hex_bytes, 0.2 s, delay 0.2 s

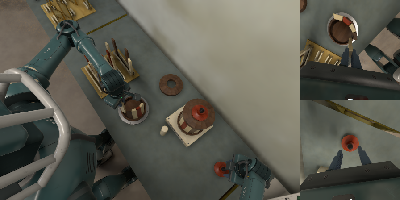R 368 797 -11, 0 100 0, -36 0 -93, 47. L -119 697 270, -1 100 1, -53 0 -85, 9. Base. Camera 871, 2 93 38, 100 -2 0

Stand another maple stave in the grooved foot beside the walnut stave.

80080080080080080092481880D802800800800FF0800800800
